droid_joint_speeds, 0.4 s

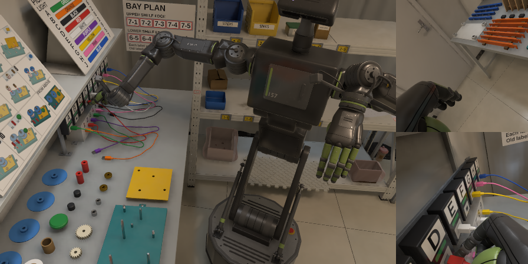R joints 54 90 -85 82 -145 86 6, 262 -792 131, 27 -74 -61, -93 -37 4, 0, tips 15 36 124, 16 59 126, 7 44 65, -9 41 58, -21 40 53. L joints 103 49 -70 115 76 -98 63, 460 177 372, 0 0 -100, -100 0 0, 96, tips 15 12 123, 21 -106 124, 4 -106 125, -13 -107 122, -28 -104 102. Torso joints 457. Base. Camera 1153 124 889, -73 -32 -60, -44 90 6

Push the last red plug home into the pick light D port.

[-0.01, 0.01, 0.00, -0.02, 0.01, -0.03, -0.01, 0.99, -0.008, -0.080, 0.035, -0.016, 0.085, 0.042, 0.000, 0.000, 0.005, 0.000, -0.003, 0.004, -0.001, -0.002, 0.002, 0.00, -0.01, 0.00, 0.00, 0.00, 0.00, 0.01, 0.00, 0.000, 0.000, 0.000, 0.000, 0.000, 0.000, 0.000, 0.000, 0.000, 0.000, 0.000, 0.000, 0.000, 0.000, 0.000, 0.000, 0.000, 0.001, 0.000]
